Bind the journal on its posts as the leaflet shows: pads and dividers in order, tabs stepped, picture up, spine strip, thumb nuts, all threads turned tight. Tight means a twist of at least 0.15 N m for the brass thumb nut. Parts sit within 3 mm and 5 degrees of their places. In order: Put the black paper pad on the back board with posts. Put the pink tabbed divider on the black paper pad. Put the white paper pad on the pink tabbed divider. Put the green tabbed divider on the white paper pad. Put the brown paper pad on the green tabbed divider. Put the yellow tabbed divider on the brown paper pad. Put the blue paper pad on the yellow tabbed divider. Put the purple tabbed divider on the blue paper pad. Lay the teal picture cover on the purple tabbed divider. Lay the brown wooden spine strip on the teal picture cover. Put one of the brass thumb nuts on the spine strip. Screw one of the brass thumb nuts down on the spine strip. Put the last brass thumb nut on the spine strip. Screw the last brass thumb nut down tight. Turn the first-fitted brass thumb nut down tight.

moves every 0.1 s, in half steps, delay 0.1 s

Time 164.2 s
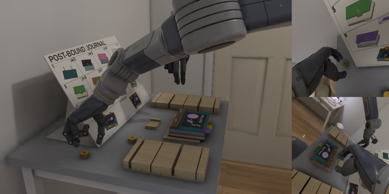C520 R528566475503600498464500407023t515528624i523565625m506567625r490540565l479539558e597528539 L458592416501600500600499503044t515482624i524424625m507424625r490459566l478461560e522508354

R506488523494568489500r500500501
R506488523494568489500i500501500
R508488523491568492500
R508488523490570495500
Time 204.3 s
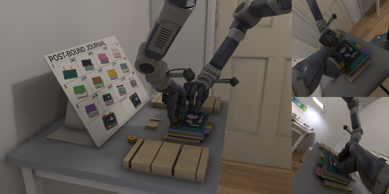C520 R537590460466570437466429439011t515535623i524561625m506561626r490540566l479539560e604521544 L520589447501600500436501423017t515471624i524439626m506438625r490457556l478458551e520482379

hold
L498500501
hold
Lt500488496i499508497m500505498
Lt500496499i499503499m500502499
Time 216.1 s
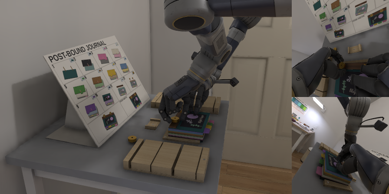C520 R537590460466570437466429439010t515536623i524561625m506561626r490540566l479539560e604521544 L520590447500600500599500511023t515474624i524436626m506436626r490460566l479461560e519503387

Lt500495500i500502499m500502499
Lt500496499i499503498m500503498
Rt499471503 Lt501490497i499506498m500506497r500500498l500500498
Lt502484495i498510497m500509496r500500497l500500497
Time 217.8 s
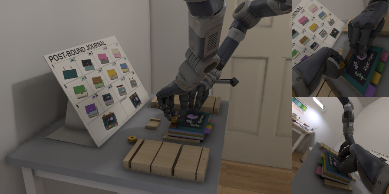C520 R537590461466570437466429439009t516537623i524561625m506561626r490540566l479539560e604521544 L520590447500600500560500420017t517471624i525439626m507439625r490459557l478459552e519488367

Rt498470503 L502500499500544500500
L502498499500562500500
L500498500500568500500
Rt498469503 L499498498499552498500
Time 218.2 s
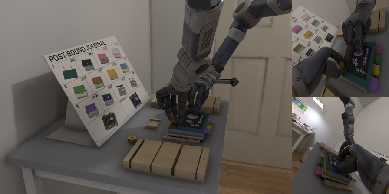C520 R537590461466570437466429439009t515536623i524561625m506561626r490540566l479539560e604521544 L520590447500600500535500406017t516471624i525439626m507439625r490458556l478458551e520483368

L501498497499524498500
L501498497500506500500
Rt497468502
hold
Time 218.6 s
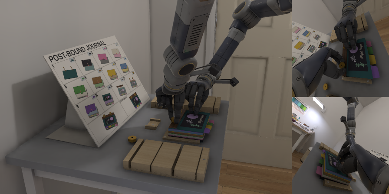C520 R537590461466570437466428439010t515536623i524561625m506561626r490540566l479539560e604521544 L520590447500600500512500401017t516471624i525439626m507439625r490458556l478458551e521477374

Lt499492498i499505498m500504498
Lt501500500i499500500m500501500
Lt500502500i500499500m500499500
Rt498470503 Lt500503500i500498500m500498500
Rt498471503 Lt500504500i500497500m500497500
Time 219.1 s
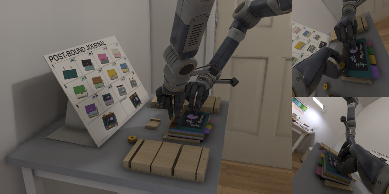C520 R537590460466570437466429439011t515535623i524561625m506561626r490540566l479539560e604521544 L520589447500600500512500401020t516472624i524437626m507437626r490458556l478458551e521477374

Lt500507500i500490499m500491499r500501502l500501501
L500500500t500508500i499489499m500487499r500503503l501503503
Rt498472503 Lt499505501m500492500r500501506l500501504
Lt499502500r500500504l500501503
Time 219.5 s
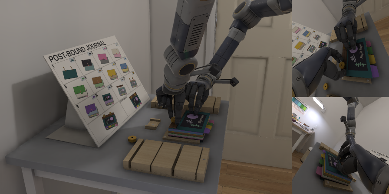C520 R537590460466570437466429439011t515535623i524561625m506561626r490540566l479539560e604521544 L520589447500600500512500401036t516479624i524428625m507428625r490459558l478459552e521477374

Rt498473503 Lr500500503l501501505
Rt498473504 Lr500500502l501501504
Rt499474504 Li500501500r500500502l501500503
Lr500500502
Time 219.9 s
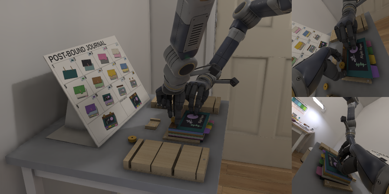C520 R537590460466570437466429439010t515536623i524561625m506561626r490540566l479539560e604521544 L520589447500600500512500401042t515481624i524424625m507425626r490460563l479461558e521477374

Lr500500502l500500501
Rt498472503 Lr500500502
hold
Le498506494
Rt498471503
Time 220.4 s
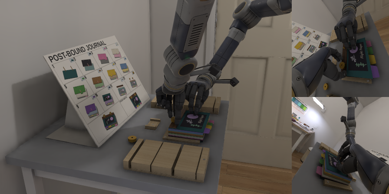C520 R537590461466570437466429439009t515537623i524561625m506561626r490540566l479539560e604521544 L520589447500600500512500401041t515481624i524425625m507425626r490460566l479461559e521477374

Le498508494
Rt498470503 Le498508494
Le497508492
R501512504 L500494500e500504494
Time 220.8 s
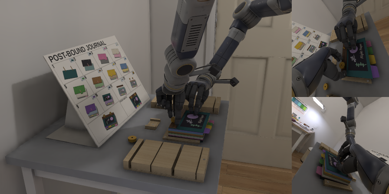C520 R537590461466570437466429439009t515537623i524561625m506561626r490540566l479539560e604521544 L520589447500600500512500401041t515481624i524425625m507425626r490460566l479461559e521477374

R503498508t498469503e514502504 L500482500e503492489
R505480515e525492511 L500466500
R508464523e524472515 L502448499
R509462522t498480500e515462514 L504448499
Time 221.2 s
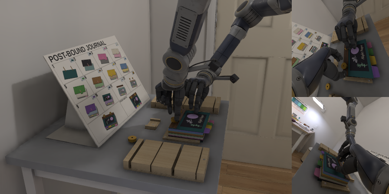C520 R538587462467571438466429438025t515521626i524561625m506561626r490540566l479539560e607520546 L519585447500600500512500401041t515481624i524425625m507425626r490460566l479461559e522475372

R506476511t498490499 L502472499
Rt501514500
Rt501521499
R501498497t502521498
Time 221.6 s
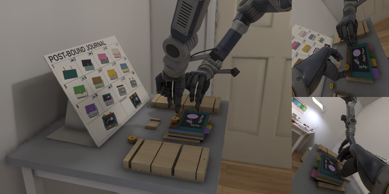C520 R539583465467571438466430438031t513515626i524561625m506561626r490540566l479539560e609515548 L520579447500600500512500401041t515481624i524425625m507425626r490460566l479461559e525469371

Rt501513498
Rt501507499
R503498501 L506500500
hold
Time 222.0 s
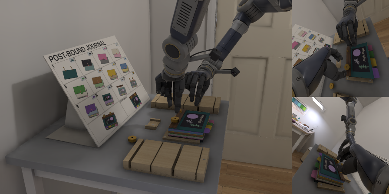C520 R539582465467571438466430438014t515532624i524561625m506561626r490540566l479539560e609515548 L520580447500600500512500401041t515481624i524425625m507425626r490460566l479461559e525469371

hold
hold
L500490494512494498500t500496500i500504500m500506499
L499482490525486498500
L497476484535476497500i500504501m500505500
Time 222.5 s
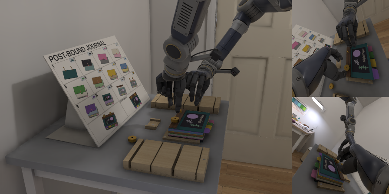C520 R539582465467571438466430438013t515533624i524561625m506561626r490540566l479539560e609515548 L520579447501600503514503401039t515480624i524426625m507426625r490460566l479461559e524470368

L497474480539470496500t500497500i500504500m500503500
L497482486527480497500t500497500i500504500
Lt500500501i500501500m499500500e507534464
Lt500497500i500502500m499502500
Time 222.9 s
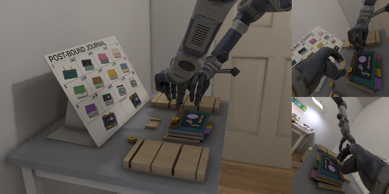C520 R539582464467571438466430438013t515533624i524561625m506561626r490540566l479539560e609515548 L519574445500596527531526408029t515476624i524432625m507432625r490460566l479461559e526482347

L501500502500500500500t500498500i500501500m500501500e501514491
Lt500495499i500503500m500502500e501514491
Lt500499500i500499500m501500500
Lt500501500i500499500e501510491
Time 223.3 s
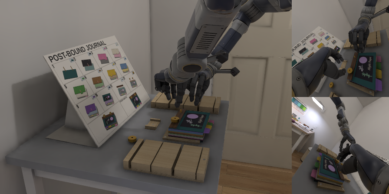C520 R539582465467571438466430438013t515533624i524561625m506561626r490540566l479539560e609515548 L519574445500596528531526409025t515473624i524434625m506433625r490460566l479461559e527486344

Lm500499500
Le502516493
hold
R496492495t500493500i500507500m500507500 L502496493506492500500e513536468
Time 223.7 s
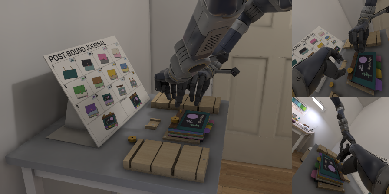C520 R539582465467571438466430438013t515533624i524561625m506561626r490540566l479539560e609515548 L519574445500596528531526409026t515474624i524433625m506433625r490460566l479461559e527488342

R485476488502500499500t500485500i500515500m500515500 L499486484521474499500
R467472477508500497500t500486500 L495478472528456497500
R438484459518500490500 L491472467528446497500
R415500448528500484500 L489472468523444494500
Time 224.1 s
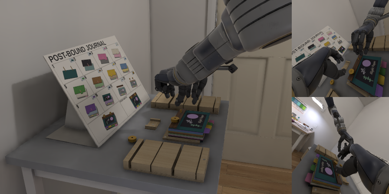C520 R535579463467573440465432436038t515521625i524574625m506574626r490540566l479539560e605512547 L518571442495592539548536420026t515474624i524433625m506432625r490460566l479461559e537507328

R406512445537500479500 L487472468518442490500
R403516444543500477500 L487472466510442484500
R403516442545500477500 L485474463504444480500
R405514441544502479500e377414339 L483474461498448475500
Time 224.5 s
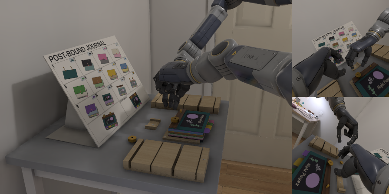C520 R515581451481590461457457421043t515517624i524576625m506576626r490540566l479539560e577498533 L514565435483587546579540454026t515474624i524433625m506432625r490460566l479461559e556533321

R412512445539502483500e410442338 L482474460494456470500
R420512451533500485500e439480356 L483476461494462468500
R432516461528500489500e463516394 L484478465494470468500
R448522469520502491500e474540422 L486480471494478470500
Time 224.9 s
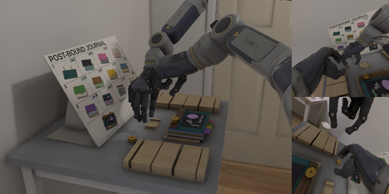C520 R496585440495599489453488412043t515517624i524576625m506576626r490540566l479539560e556485499 L510559426487591539597520485026t515474624i524433625m506432625r490460566l479461559e553535325

R466526482513502494500e485548454 L488484477494486475500
R484526489e493544479 L490488482496492480500
R494516496e497526491 L494492489499496490500
R500504500e500512500
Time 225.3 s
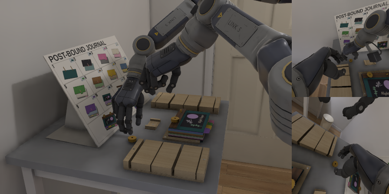C520 R487591435501600500453500412043t515517624i524576625m506576626r490540566l479539560e552494488 L507556419501594535600500497026t515474624i524433625m506432625r490460566l479461559e547530326

hold
L503498501498500501500
hold
hold
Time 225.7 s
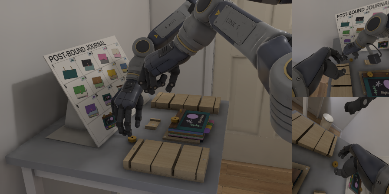C520 R487592435500600500452500412043t515517624i524576625m506576626r490540566l479539560e552495488 L507556419502594534600499498026t515474624i524433625m506432625r490460566l479461559e547529326

hold
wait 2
R503498503 L503498503
hold
hold
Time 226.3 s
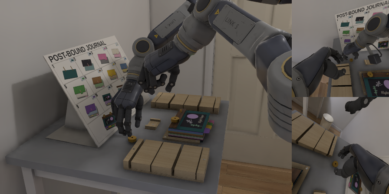C520 R487592435500600500452500412043t515517624i524576625m506576626r490540566l479539560e552495488 L507556419502594534600499498026t515474624i524433625m506432625r490460566l479461559e547529326

hold
R503510501
R503520503
R503524503e498530501
R501522502e501532502
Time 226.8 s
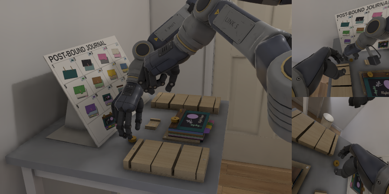C520 R487595436500600500453500412043t515517624i524576625m506576626r490540566l479539560e552497488 L507556419502594534600499498026t515474624i524433625m506432625r490460566l479461559e547529326

R503518501e500526500
R503514501e503520501
R504512501e502524506
R503506501t500505500i500496500m500495500e501518504
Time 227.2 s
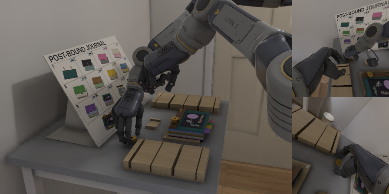C520 R487599435500600500452500412043t515517624i524576625m506576626r490540566l479539560e552502489 L507556419502594534600499498026t515474624i524433625m506432625r490460566l479461559e547529326

R501502502t500506500i500495500m500494500e499510496
Rt500506500i500495500m500494500e501504497
R504498501502500499500t500505500i500495500m500494500
Rt500504500i500495500m500494500
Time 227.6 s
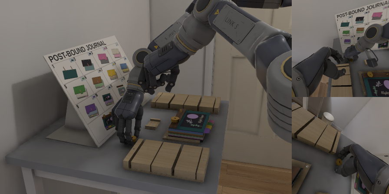C520 R487600436500600500452500412031t515524624i524571625m506569626r490540566l479539560e553504489 L507556419502594534600499498026t515474624i524433625m506432625r490460566l479461559e547529326

Rt500504500i500495500m500494500
Rt500504500i500495500m500494500
Rt500505500i500495500m500494500
Rt499500500i500495500m500499499
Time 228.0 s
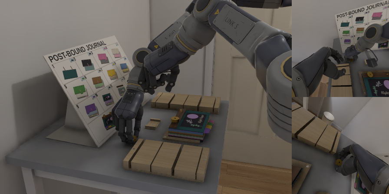C520 R487600436500600501452501412021t515527625i524564625m506563626r490540566l479539560e552504489 L507556419502594534600499498026t515474624i524433625m506432625r490460566l479461559e547529326

Ri500495500m500500499
Rt500506498i500499499m500495498
Rt502513497i499498499m500493498r500500498l500500498
Rt502514497i499497499m500493498r500500497l501500497
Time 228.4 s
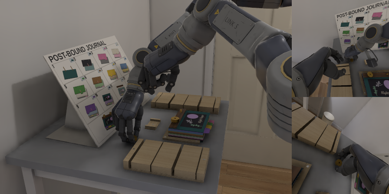C520 R487600436501600501452501412020t515527625i524562625m506562626r490540566l479539559e552504489 L507556419502594534600499498026t515474624i524433625m506432625r490460566l479461559e547529326

R503494501i499496499
R503486501t501511497r500500497l501501497e504500511
R503472501500498500500r500500497e503494516
R505460503498492501500m499492497l500500498e502490518
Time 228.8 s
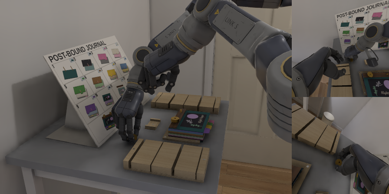C520 R487598436501600501452501412019t515529624i524562626m507562626r490540562l479540556e553503490 L507556419502594534600499498026t515474624i524433625m506432625r490460566l479461559e547529326

R513450506498474501500t501511497i499495498r500500497l500500498e504496524
R521446512500458500500e506502525
R530454522500448500500t501513497r500501497l500501498e504506520
R539466527500440500500t501515496i499494498m500492496l500501498
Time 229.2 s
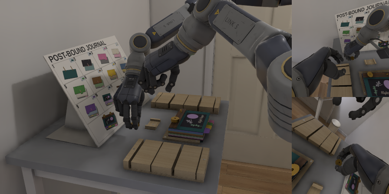C520 R490587438500600500474500403018t516529624i523562625m506562626r491540559l479540553e554501495 L507556419502594534600499498026t515474624i524433625m506432625r490460566l479461559e547529326

R544478530500436500500t501516496m500491496r499501498
R546488529499436498500r499501499l500501499
R546494529499436498500
R543496528499436498500r500502499
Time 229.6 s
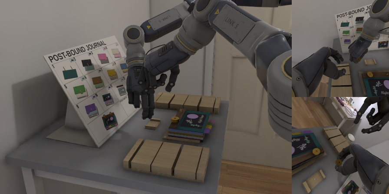C520 R498583444500600500522500402018t516529625i523562625m506561626r490542556l478542551e554502497 L507556419502594534600499498026t515474624i524433625m506432625r490460566l479461559e547529326

R543498528499436498500
R545498527502436499500
R545496527502436499500
R545496527500436500500
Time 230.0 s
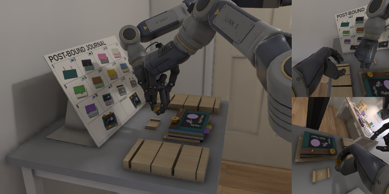C520 R507583450500600500565500424018t516529625i523562625m506561626r490543556l478542551e553504493 L507556419502594534600499498026t515474624i524433625m506432625r490460566l479461559e547529326

R546496529499438498500
R546496531501438497500
R549498532502436499500e499474498
R551498534500438500500
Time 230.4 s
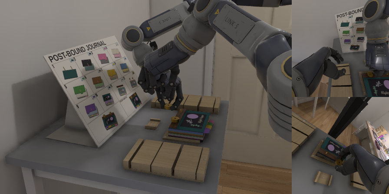C520 R517582456500600500593500463018t516529625i523562625m506561626r490543556l478542551e553502492 L507556419502594534600499498026t515474624i524433625m506432625r490460566l479461559e547529326

R549500532499450498500
R543502528499462498500
R533508523502474499500
R522512516502486499500
